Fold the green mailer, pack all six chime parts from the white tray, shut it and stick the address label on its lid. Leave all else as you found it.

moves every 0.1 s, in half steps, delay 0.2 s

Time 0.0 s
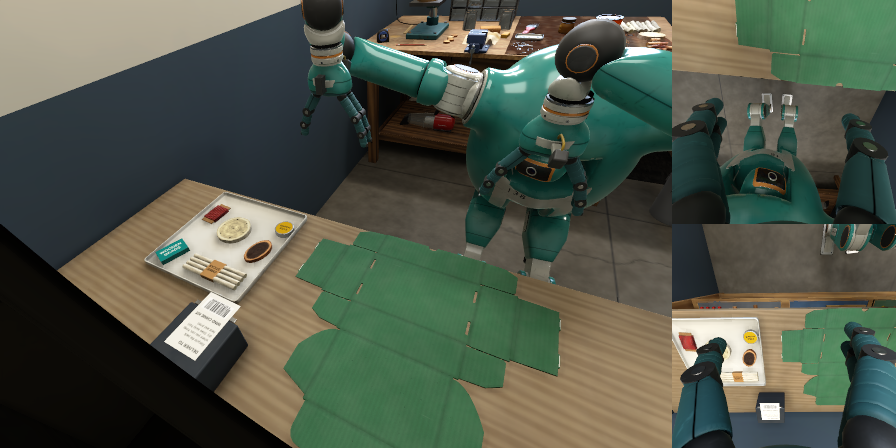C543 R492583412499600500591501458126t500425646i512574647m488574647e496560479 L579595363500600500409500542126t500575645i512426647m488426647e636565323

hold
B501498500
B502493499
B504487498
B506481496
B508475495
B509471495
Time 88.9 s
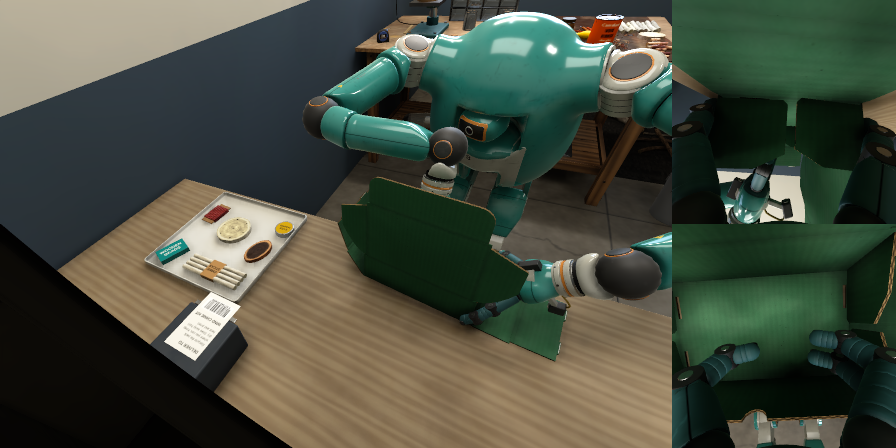C543 R533633368479594471418500558048t500467629i512532631m488532631e485581428 L560639347436564542445500416126t500589636i512424645m488415639e667583342

R482390522491498503500 Lt500502498i500498499m500500499
R457410531495496494500 Lm500499498
R423442544503494482500 Lm500499499
R400468553505492472500
R391484556502490465500
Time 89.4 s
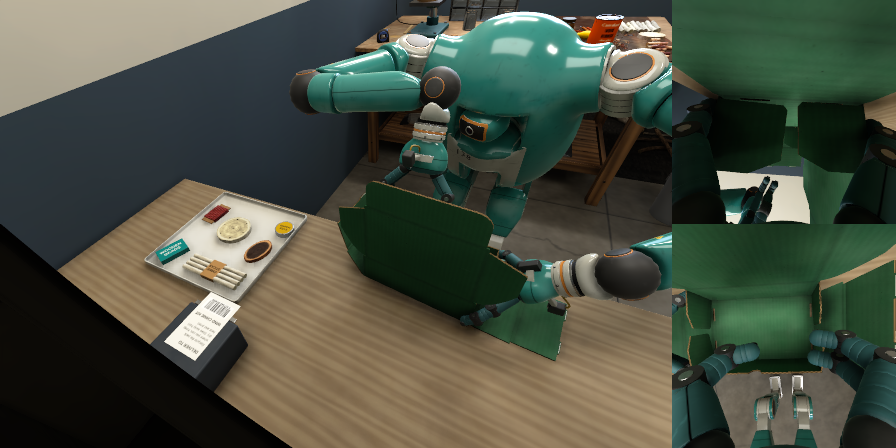C543 R527609374481592465417504555048t500467629i512532631m488532631e479569435 L560639348436564542445500417126t500591634i512422645m488415638e667583342

R391500556497490459500e451500668
R395518554493490454500e473494666
R405538546488488450500
R422562536483490447500
R445560523485494458500 Lm500502501
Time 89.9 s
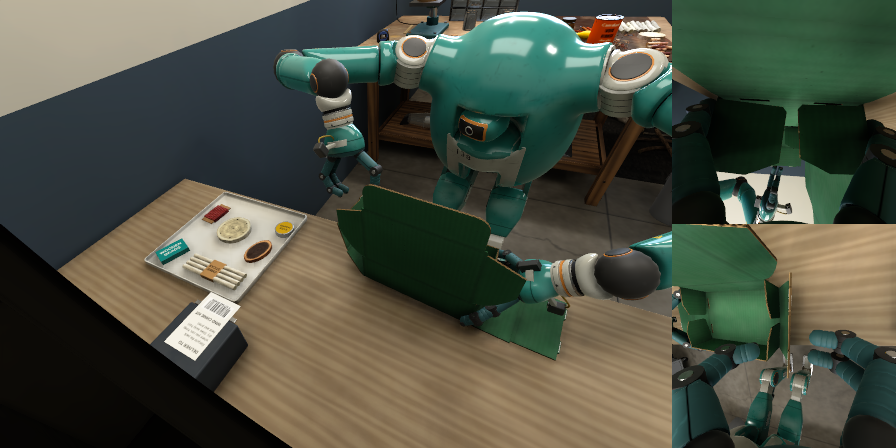C543 R498609389520591463419536546048t500467629i512532631m488532631e464568477 L560639348436564542445500416126t500592633i512421644m488413637e667583342

R474528509
R494506501498498496500
hold
Lt500498501m500502501
hold
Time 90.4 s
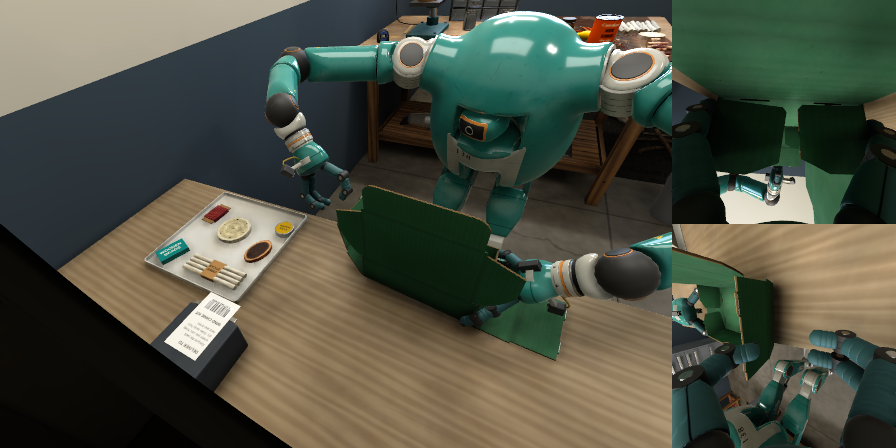C543 R489618393542580457429558539048t500467629i512532631m488532631e465570493 L560639347436564542445500416126t500592633i512421644m488414638e667582342

R502516497499500497500
R505544493494498491500
R515552486492496490500 Lm500502502
R533534474492498497500
R545512463493502510500
R551494458492504521500 Lt500499501
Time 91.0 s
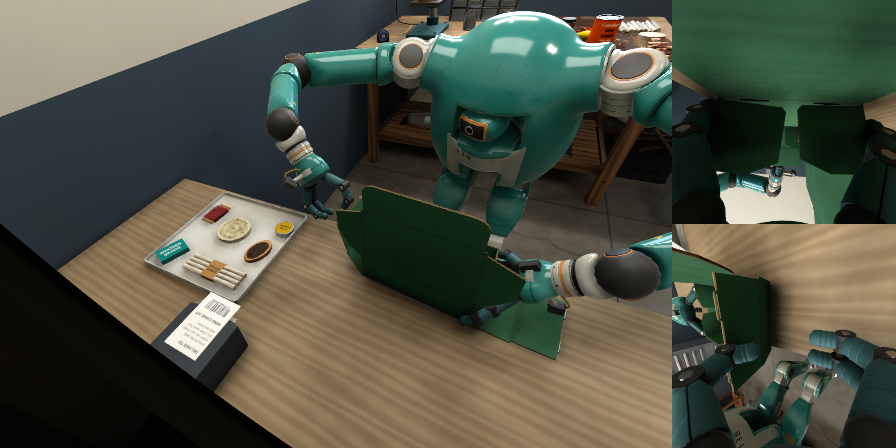C543 R491625392547576455431563536048t500467629i512532631m488532631e465576492 L560639348436564542445500416126t500591634i512421644m488414638e667583342

R552486456491504528500
R551488455492506533500
R549494454496510541500
R546504454502514546500 Lm500503501
R537516457505520549500t500499501
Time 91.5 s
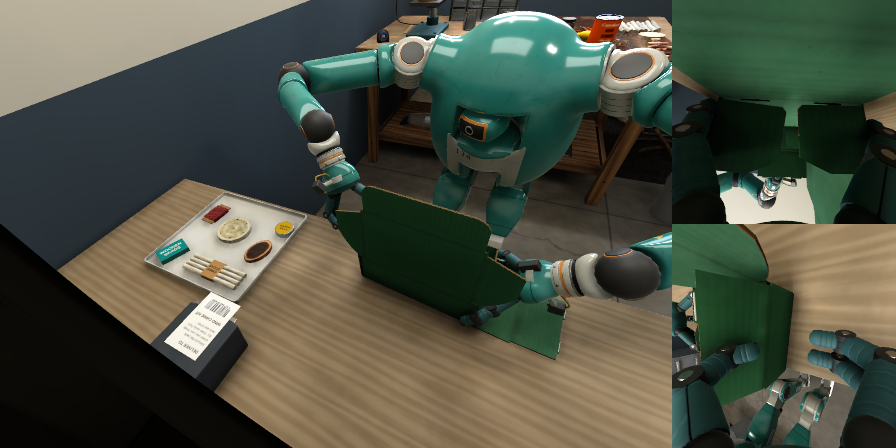C543 R504625380529580448421551533048t500467629i512532631m488532631e464578481 L560639348436564542445500416126t500592634i512422644m488414638e667583342

R526528462505524552500
R514544469501526552500
R503558475492524550500
R497550483488516538500t500498501 Lm500501500
R496528495495508518500 Lt500498501
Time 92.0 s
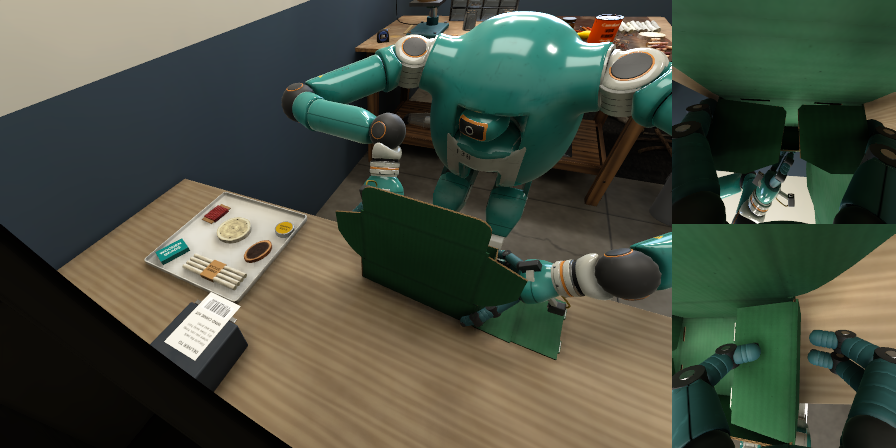C543 R512630369482584449414512550047t500467629i512532631m488532631e471584452 L560639347436564542445500416126t500592634i512422644m488415639e667582342

R496510499 Lm500499499
R497504501
Lm500499500
Rt500501500 Lm500501501
R497504498499500502500t500501501i500495500m500495500
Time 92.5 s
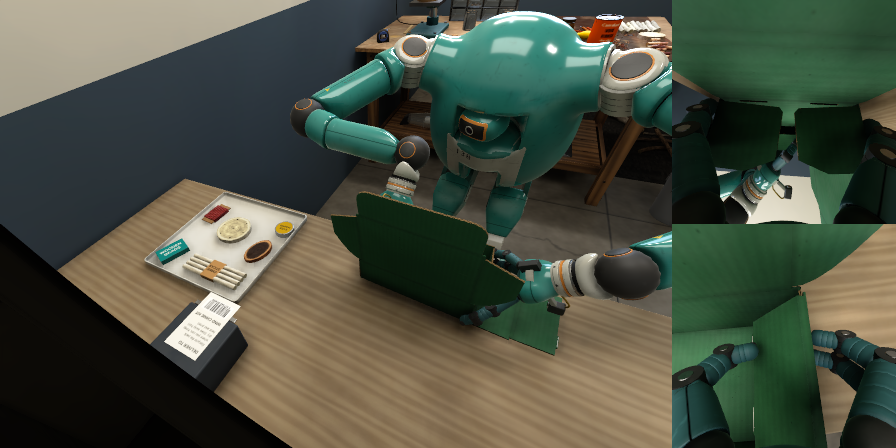C543 R511636366464576447417500556049t500465630i512532631m488532631e475589446 L560639348436564542445500416126t500590635i512422644m488416638e667582342

R496508492494500505500 Lt500501500
R496510492490500508500i500495500
R498508496488500506500i500498500m500502499e498504503
R497506501491500506500t500509498i500495498m500494498
R496504502494500505500t500517494i500489496m500487495 Lt500500499
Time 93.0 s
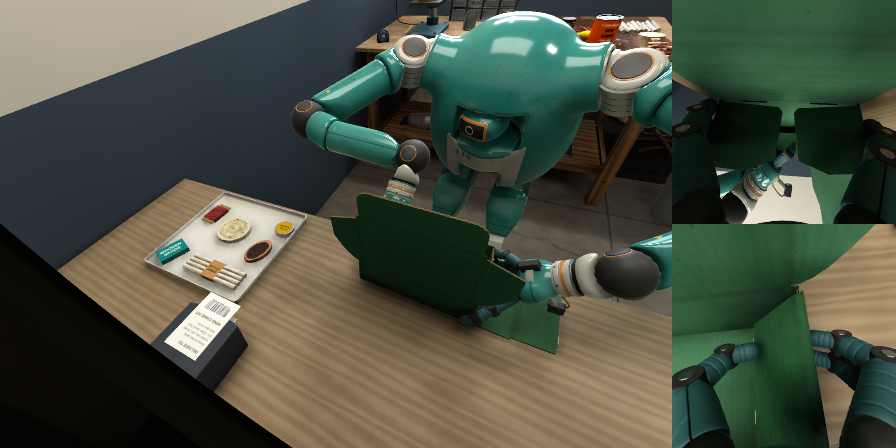C543 R510637365461572443417500556046t500466630i512528631m488529631e475590446 L560639348436564542445500416126t500591634i512422644m488416639e667583342

R496504502496500502500t500522490i500484493m500482493
R496502502t500516493
R496500502t500512495i500486495m500485495
R498496503t500508499i500488497m500488497 Lm500501501
R498496503t500507500i500489498m500488498 Lt500502499i500504502m500497499
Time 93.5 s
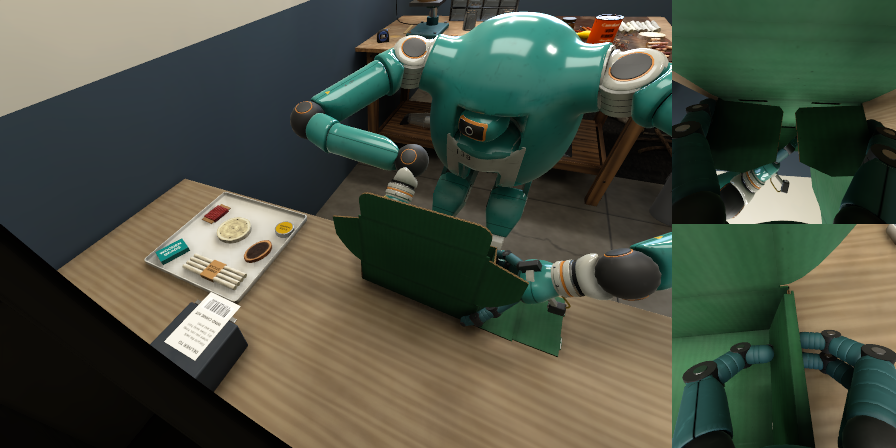C543 R509638366459569440417500556015t500485623i512517626m488517626e474591448 L560639347436564542445500417126t500592633i512421644m488415639e667583342

R499496502t500508499i500489498m500488497 Lt500498502i500508503m500500501
R499496502t500509497i500488496m500487496 Lt500494504i500511504m500505503
R496496502t500511496i500487495m500486495 Li500508503
R496496502t500513494i500486493m500485493 Lt500495503i500505502
R496496502t500514493i500485492m500484492 Lt500498502i500503502m500501501
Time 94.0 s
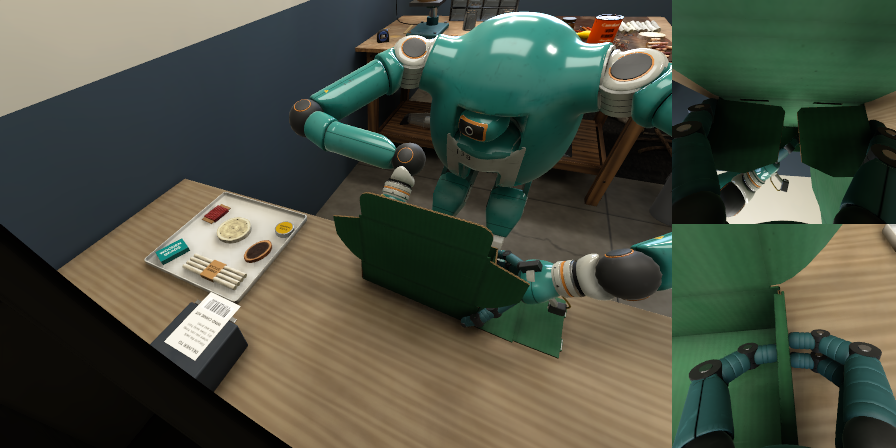C543 R507637367459568440417500556005t500489626i512510628m488511628e474590449 L560639347436564542445500416126t500592633i512424645m488414639e667583342

Rt500515492i500484491m500483491 Lt500500501i500501501m500499500
R499498502m500483490 Lm500498499
Lt500501500i500501500m500498499
Li500500499
R498500499 Li500501500m500498499
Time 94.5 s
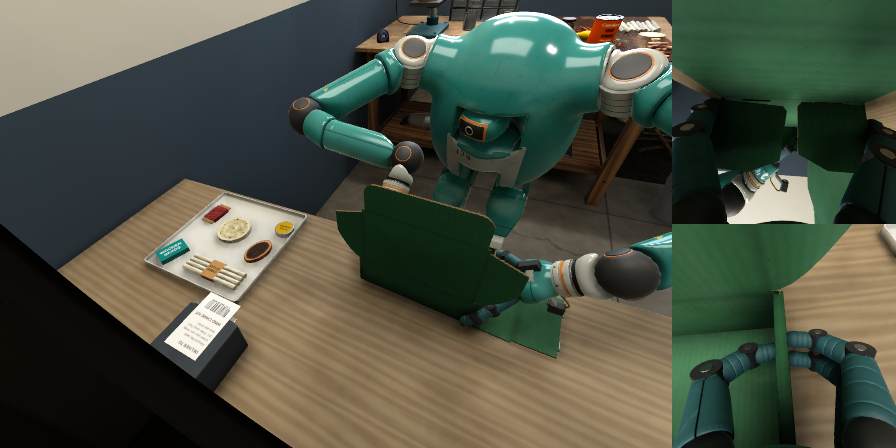C543 R507637367459568439417500556004t500488628i512509630m488510631e473590450 L560639347436564542445500416126t500592634i512424646m488415640e667583342

Lt500499500
Lt500500499
Li500501501
Lt500500501i500502501
Lt500500501i500501501
hold
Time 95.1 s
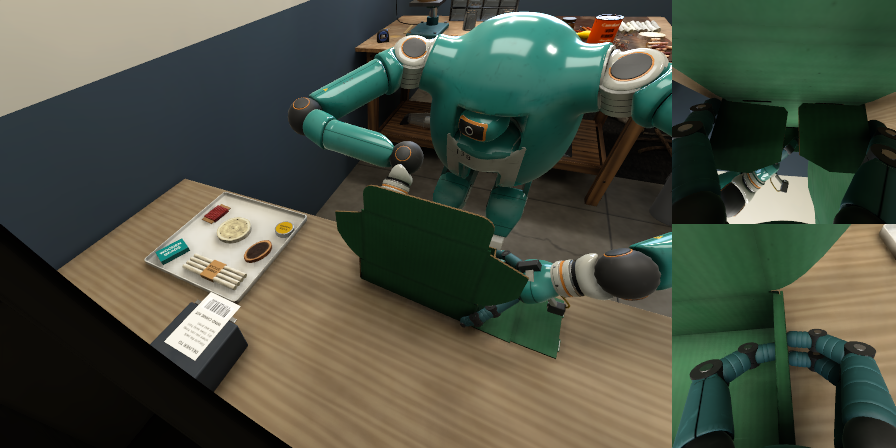C543 R506637367459568439417500556004t500488628i512509630m488510631e473590450 L560639347436564542445500416126t500594633i512425646m488414639e667583342

Ri500484489m500483488
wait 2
R500498500501502503500t500512494i500487491m500485490
R502498501501504503500t500510495i500489492m500487491
R502500501502504501500t500508497i500490493m500489492
R502502501503504502500t500507498i500491494m500490493
R500506500t500506498
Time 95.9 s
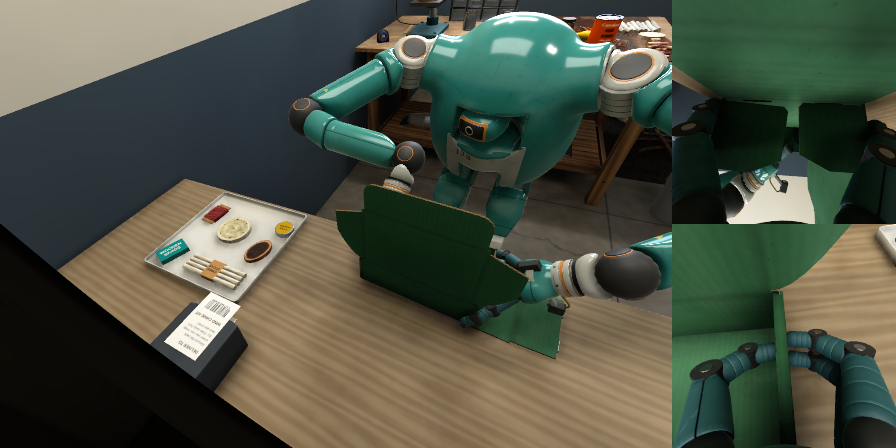C543 R507637367457568441418498557004t500488628i512509630m488509630e474590449 L560639347436564542445500416126t500594633i512425646m488414639e667583342

R500512500t500506499i500492495m500491494
R502514501t500504500i500493496m500492495
R502520501t500504499i500493495
R502524501t500505499m500492495
R503526502i500494497m500493496
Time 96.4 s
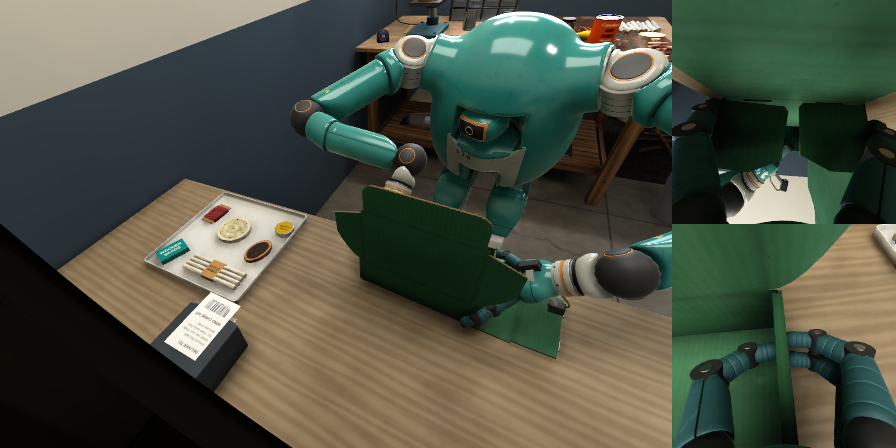C543 R506638367456568441419497558004t500487629i512508630m488509630e474591448 L560639348436564542445500416126t500594633i512425646m488414639e667583342

R503524502
Rt500506498i500495498
Rt500507495m500495498
hold
Lt500498501i500502500m500501500
R503518502 Lt500494503i500505502m500504502
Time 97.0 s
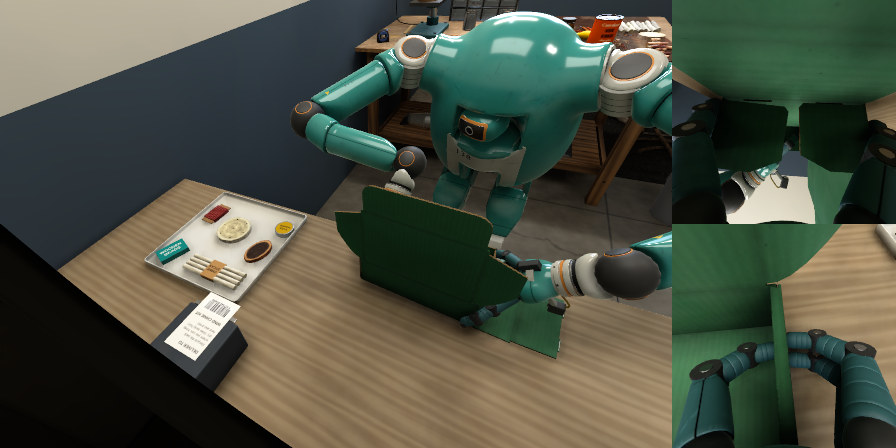C543 R506639367456568442419497558004t500487629i512508629m488509629e474592448 L560639348436564542445500416126t500594633i512425646m488414639e667583342

R502520501 Lt500490506i500509503m500507504
R502522501 Lt500488507i500511504m500508505
R503522502 Lt500490506m500507503
Lt500490506i500512504m500506503
Li500512504
Li500513503m500502501
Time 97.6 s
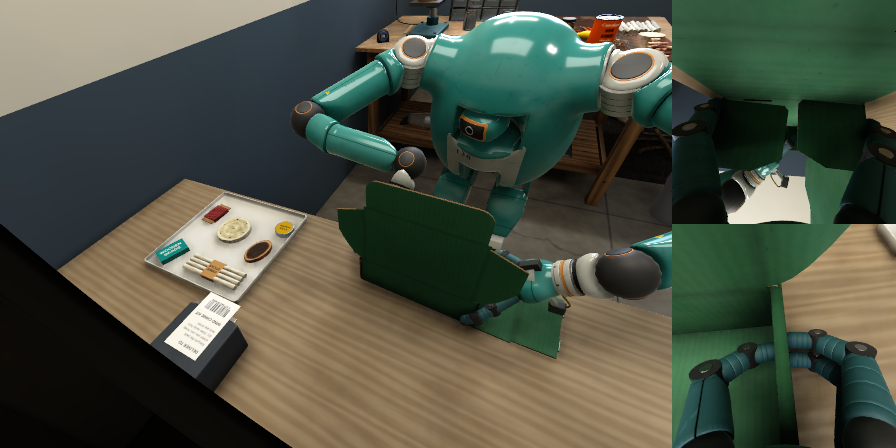C543 R506640367456568442419497558004t500487629i512509629m488509629e474592448 L560639347436564542445500416126t500590635i512428647m488420642e667583342

hold
hold
hold
R502522501
hold
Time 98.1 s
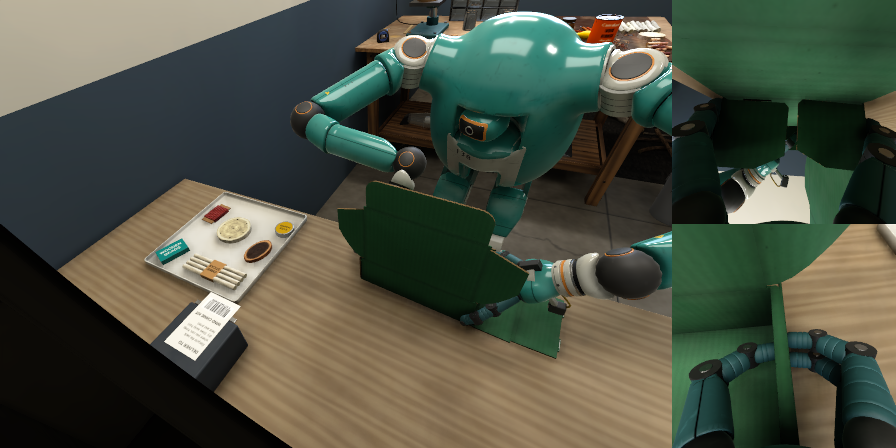C543 R506640367456569442419497558004t500487628i512509629m488509629e474592448 L560639347435564542445500416126t500590636i512429647m488422643e667583342

R502524501
hold
hold
hold
hold
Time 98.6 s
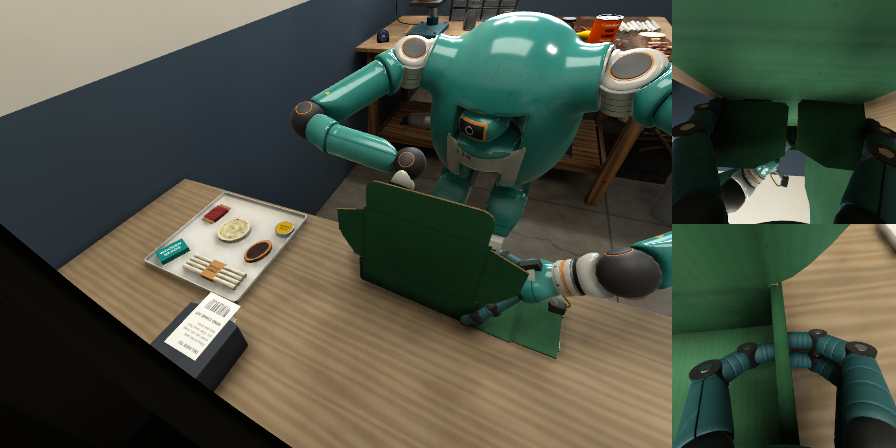C543 R506640367456569442419497558004t500487628i512509629m488510629e474592448 L560639347435564542446500416126t500590635i512429647m488422643e667583342

Rt500503498i500497499m500497499
R501524503t500500501i500499500m500499500 Lt500492504i500513504
Rt500498500i500501500m500501500 Lm500503501
Rt500497500i500503500m500503500
Rt500496500i500504500m500504500
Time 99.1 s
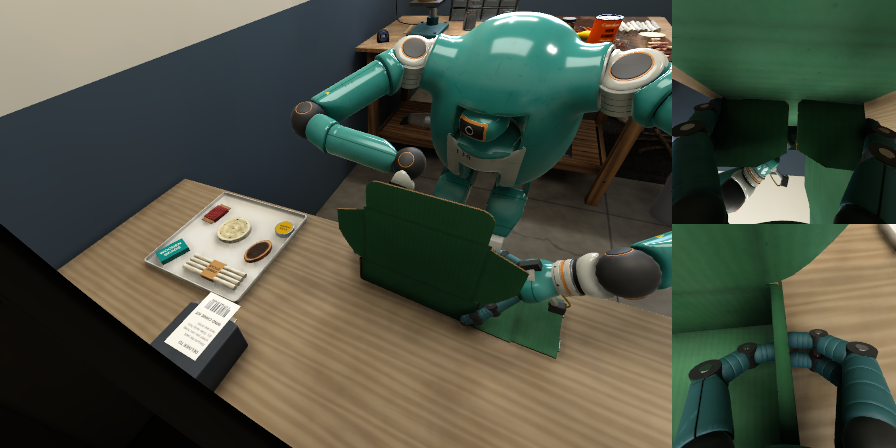C543 R507640367457570443419497558006t500487629i512510629m488511630e474592448 L560639347435564542446500416126t500590635i512429647m488423643e667583342

R500520500t500492500i500509500m500509500
Ri500509501
Rt500495501m500506501
Rm500503501
hold
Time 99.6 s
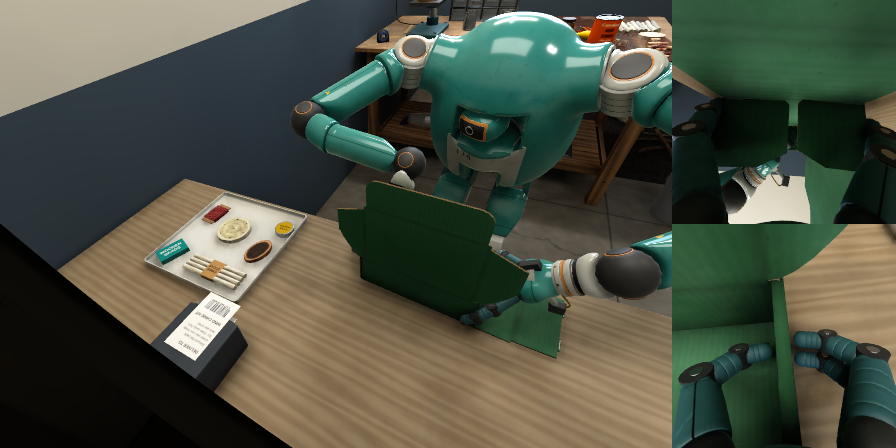C543 R507641367458571443418498558022t500479629i512518630m488519630e474592448 L560639348436564542445500416126t500590635i512429647m488424644e667583342

hold
hold
hold
Lt500493504
hold
Lt500491506i500515504m500505503
Lt500489507i500517503m500506504
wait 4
R499506502495498504500t500496500i500505500m500505500 Lt500492505i500510502m500503501
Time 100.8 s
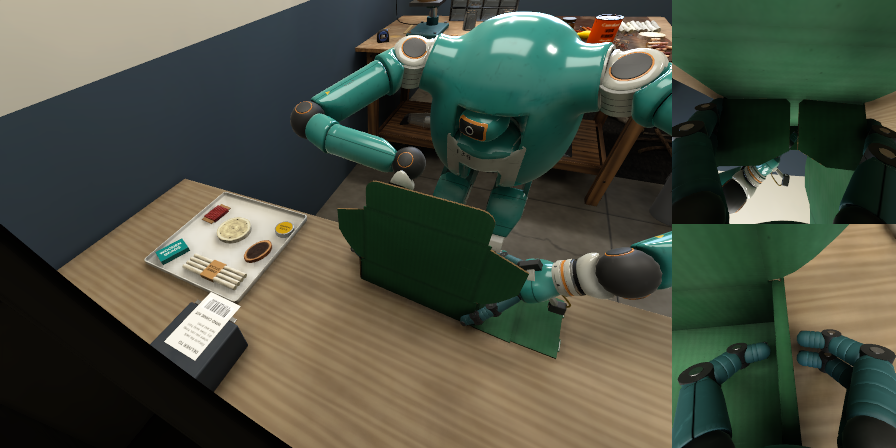C543 R507641367458571443418498557025t500478630i512521630m488520630e474592448 L560639348435564542445500416126t500591635i512431647m488425645e667583342

R499494502497494501500t500489501i500512500m500512500 Lt500498501i500503501m500501500
R499486504501492498500 Lt500501499i500499500m500499500
R504482508506494495500 Lt500502498i500498500m500497499
R514488515517498493500i500503500m500503500 Lt500503497i500497500m500496499
R520498521530502489500 L505500496t500504497i500495499m500495498
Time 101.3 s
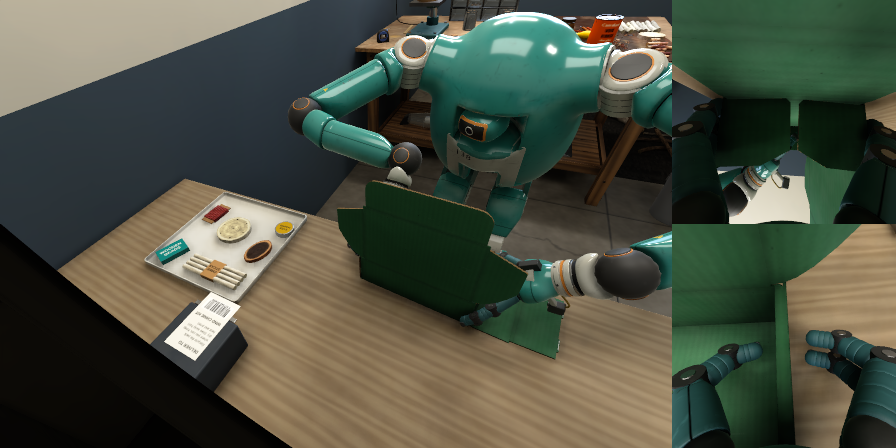C543 R507639368462573443416499554045t500468630i512530630m488530631e473590450 L560639348436564542445500416126t500593634i512429647m488424645e667583342

R521506522532504488500t500500499 L525498481t500510491i500480488m500483488
R521508522530504489500 L548494465t500506495i500481488m500485490
R521510522527504489500 L556490461498500499500t500501499
R519512518521502490500 L553486462495500494500t500495504
R515516513515500493500 L547478464489500485500t500493506i500497498m500499499
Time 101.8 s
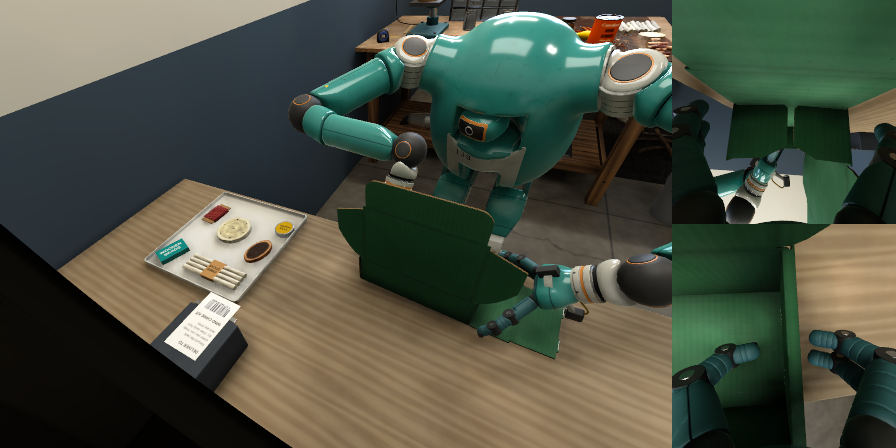C543 R513640375471590467417493555048t500467630i512532630m488532630e475586444 L568638341436564542445500416126t500601627i512410636m488408635e673581344

R512518511513500495500 L539466469481500475500t500495504
R507524507 L533458474472500466500
R502526504 L528454473469500461500
R501518503 L525452474467500460500e482442495
Re501500498 L524456475469498464500
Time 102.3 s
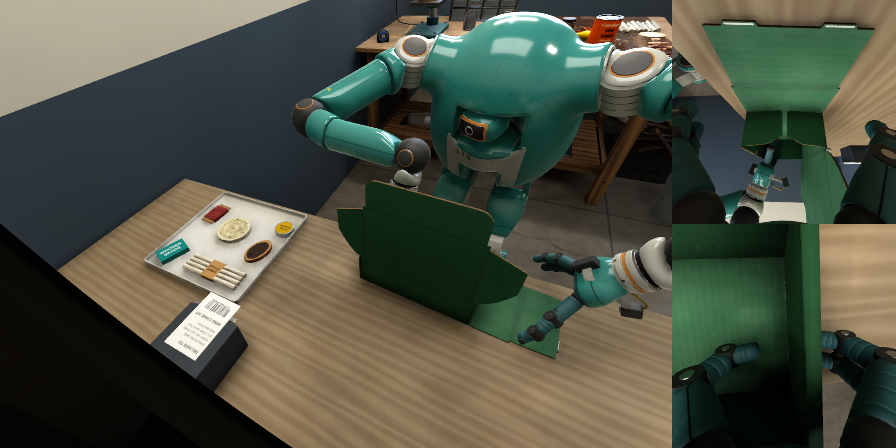C543 R516644377475593474416492554047t500468628i512532630m488532630e476588443 L580629332455585526445496417126t500594632i512407635m488407634e675567344

L516474484482498477500
Rt500498503 L503492495494500491500
hold
R498514503503500502500t500497504 L498500499
hold
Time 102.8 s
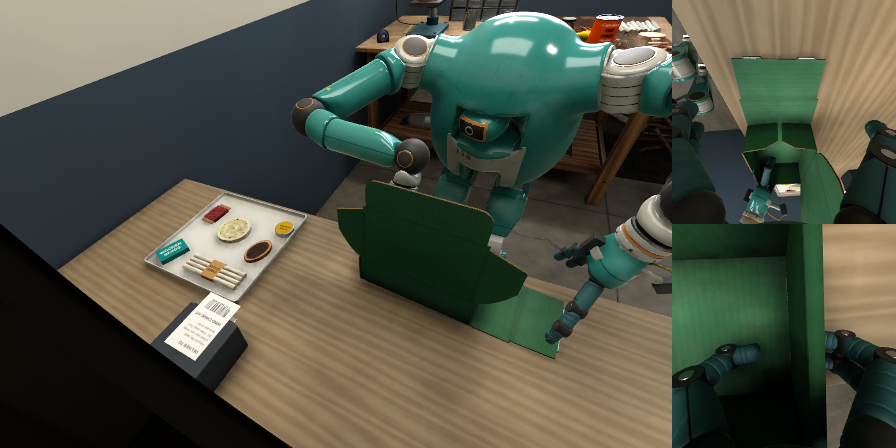C543 R517644377475593474416493554046t500468627i512532630m488532630e476588443 L583623329470595512445493417126t500594632i512407635m488407634e672561344

Rt500497504
R498514503t500496504 Lt500497503i500502502m500503502
Rt500496504 Lt500491507i500508506m500509506
Rt500496505 Lt500485511i500515510m500515510
Rt500495505 Lt500484510i500517510m500516510
Lt500488507
Li500507504m500507504
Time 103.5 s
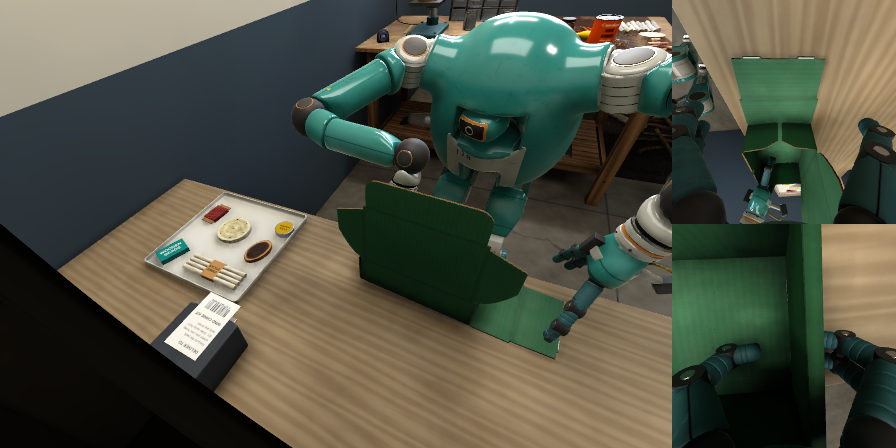C543 R517644377476593474416493554046t500468628i512532630m488532630e476588443 L583623329470595512445493417126t500587638i512413639m488414639e672561344

hold
Rt500494504
L498500499500502500500t500496500i500505500m500506500
Rt500493505 L501502498496518499500t500488500i500513500m500513500
L502506497492534502500t500488500m500512500
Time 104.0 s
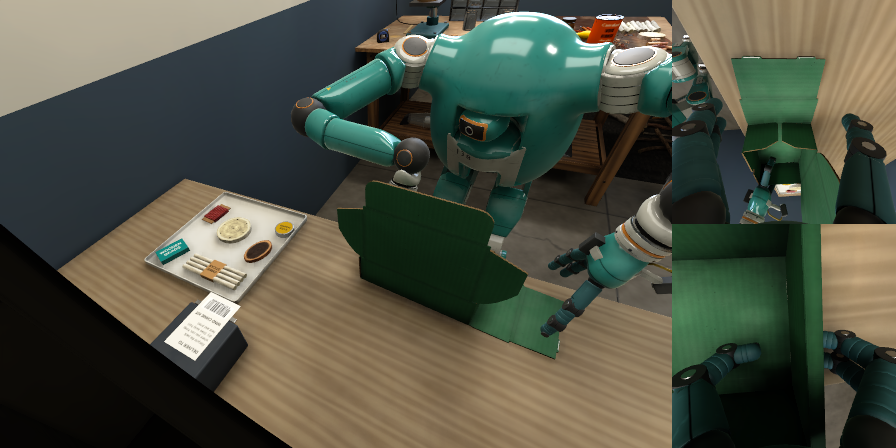C543 R517644377476593474416493554046t500468629i512532630m488532630e476588443 L583623329470595512445493417126t500575645i512425646m488426646e672561344

L503508495491538503500t500490500i500511500m500512500
L505508496490540500500t500493500i500511500m500512500
Rt500494504 L505506496490540500500t500494500i500512500m500512500
L503506495490540500500t500494500i500511500m500512500
L505508496490544500500t500494500i500511499m500512497
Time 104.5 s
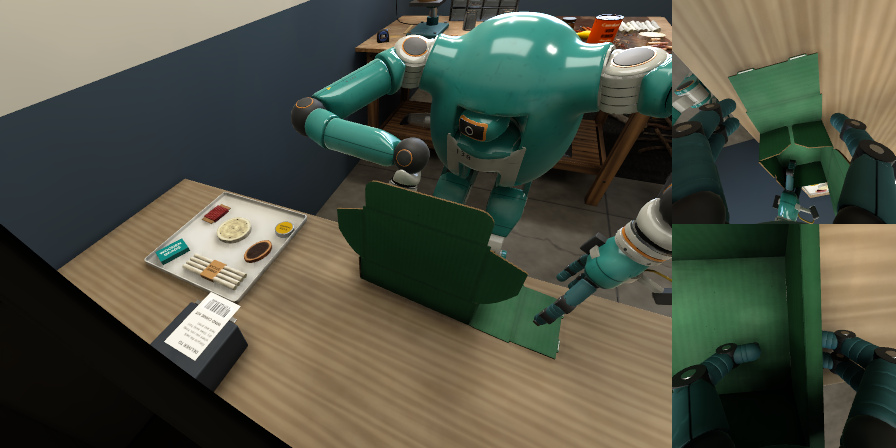C543 R516644377476593474416493554047t500468629i512532630m488532630e476587443 L584624328473595513424488437102t500561646i512441647m488443647e671562343

L505508496489546502500t500493500i500512494m500512492
L505508496489546502500t500492500i500512490m500513487
L505510496489546502500t500491499i500512485
L503512495490542500500t500491495i500504493
L502514497492536502500t500490492i500503493m500502495
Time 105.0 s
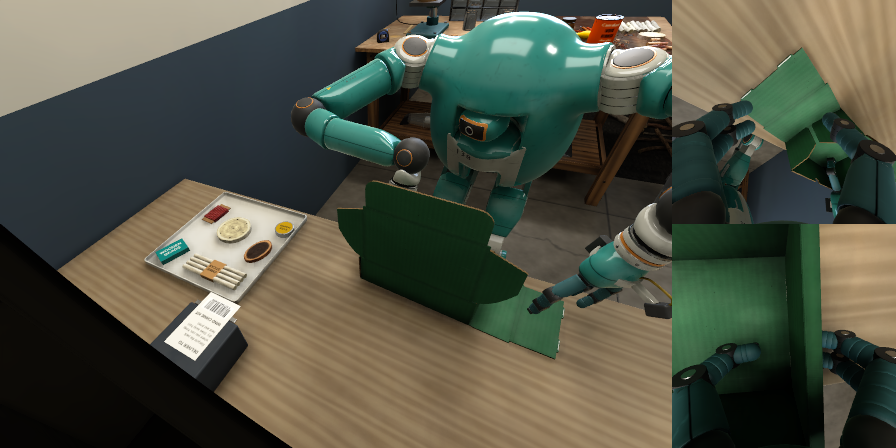C543 R516644377476593474416493554047t500468629i512532630m488532630e476587443 L586626328478597514405482475073t500551646i512461642m488463640e670564343

Rt500494503 L502516497492534502500t500490489i500501497
L502520497492534502500
L502524497492534502500t500497494e494500498
L504526498492538502500t500498496e494502498
L504526498490540500500t500497498i500501500m500501500
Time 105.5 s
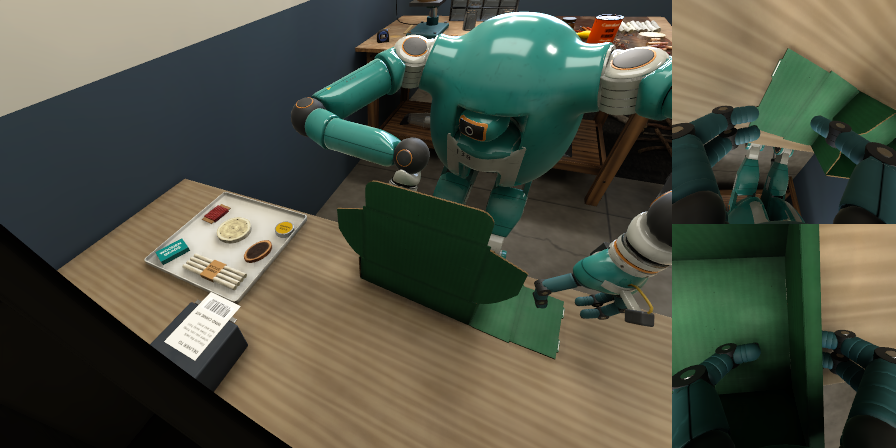C543 R516644377476593474416493554047t500468629i512532630m488532630e476587443 L587630327482598512403480516050t500535634i512468631m488468631e669566342

Rt500495503 L504528498490538500500t500495501i500505499m500505499
L502524497492532502500t500499499i500499500m500500501
Rt500496503 L501522498494524501500t500500498i500499500m500499500
L500520500497514501500
L498520499498506499500
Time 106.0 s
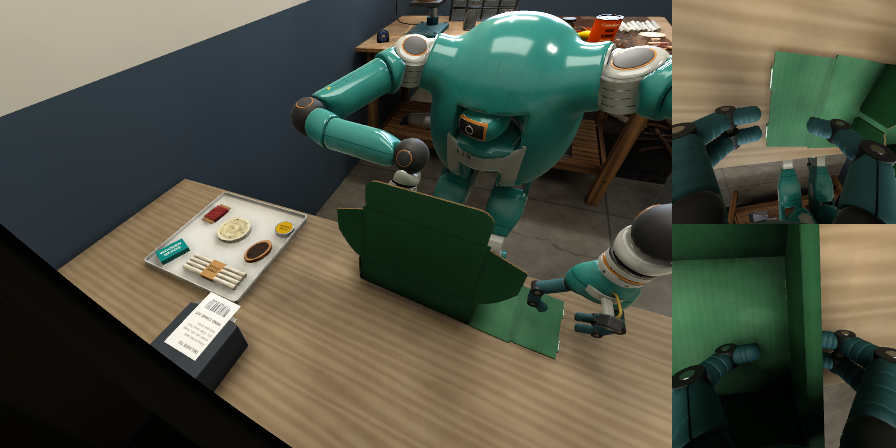C543 R516644377476593474416493554047t500468628i512532630m488532630e476587443 L588637326485598510413482547044t500532632i512470630m488471630e668568342

L499520497500502500500
Rt500497503 L500518500
L500516500500500500500
L498516499
L498516499
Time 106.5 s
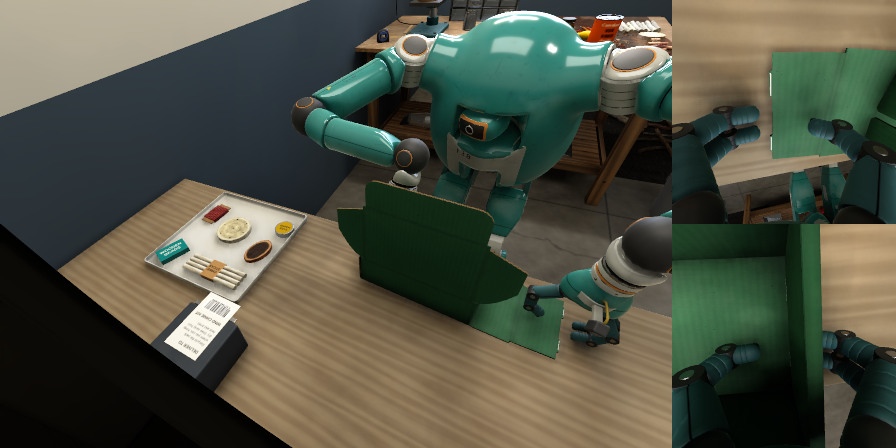C543 R516644377476593474416493554047t500468628i512532630m488532630e476587443 L588642326485598510417482553047t500533630i512468630m488468630e668570342

Rt500497503 L498516499
hold
Rt500498503 Li500499502m500499502
Li500498502
hold
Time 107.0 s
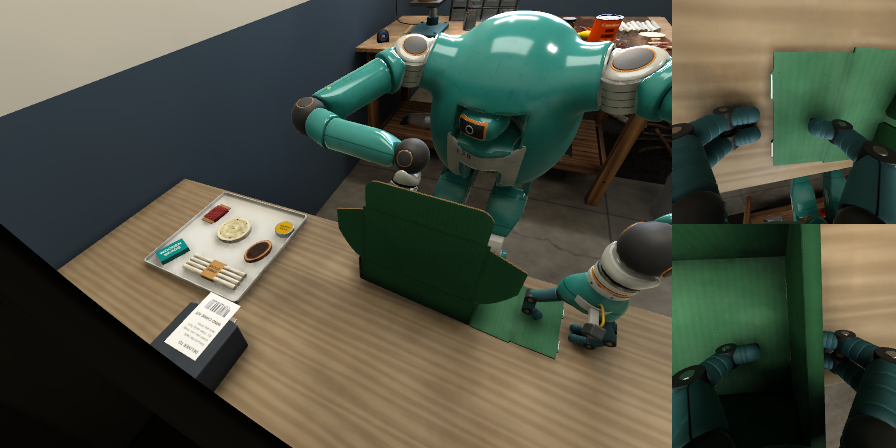C543 R516644377476593474416493555046t500468628i512532630m488532630e476587443 L588644326486599509417483553047t500533630i512469629m488469629e667571341

L497512501i500498503m500498503
L492510504502498501500i500497503
L487506508
Rt500498503 L483506510503498502500i500498503m500498503
L482508512
L485510511
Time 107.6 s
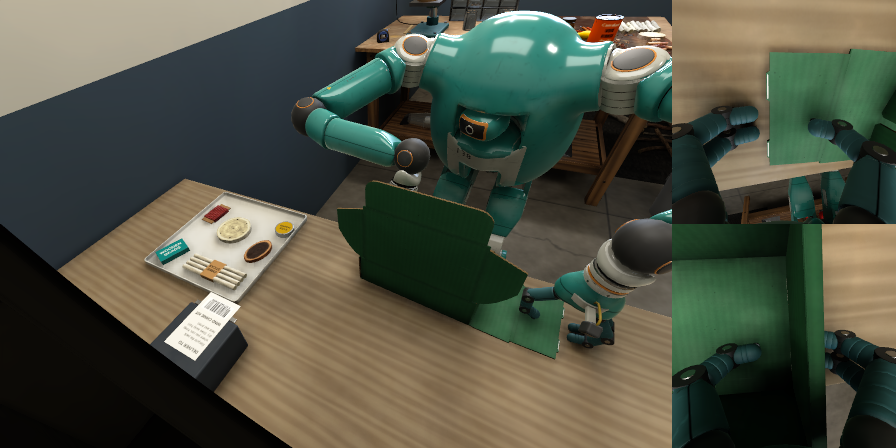C543 R517644377476593474416493555046t500469628i512532630m488532630e476587443 L587644327486599508416484552049t500533630i512467631m488467631e666571341

L486508510m500500502
L490500508
L494490505i500501501m500501501
L494478505
L492470504i500503499m500503499
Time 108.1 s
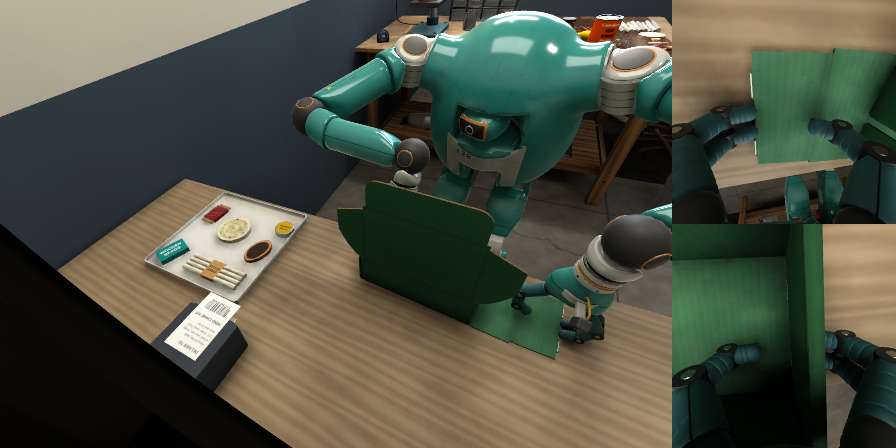C543 R517644377476593474416493554046t500469628i512532630m488532630e476587443 L584643329486599509416483551051t500533630i512465633m488465633e664571341

L488470506498500499500m500504498
L484472509496500495500i500505498m500505498
L480474511496500492500m500506498
L476478513496500492500i500506498m500507498
L476482513497500493500i500506497m500507497
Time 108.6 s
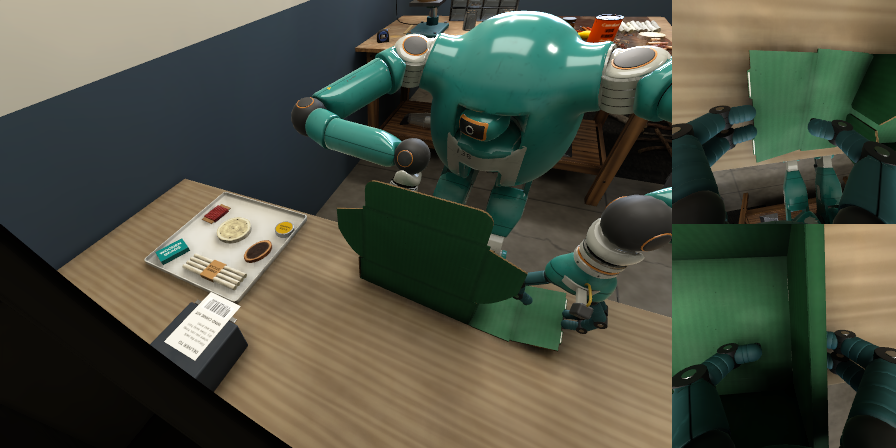C543 R517644377476593474416493554045t500470628i512532630m488532630e476587443 L583635330488599507415487552051t500533630i512465632m488464632e663569340

L478486514497500493500i500507497m500507497
L479488512496502495500m500507498
L483494510m500506498
Rt500495503 L508508496509500511500i500505499m500506499
L534524480518500527500i500504500e573506514
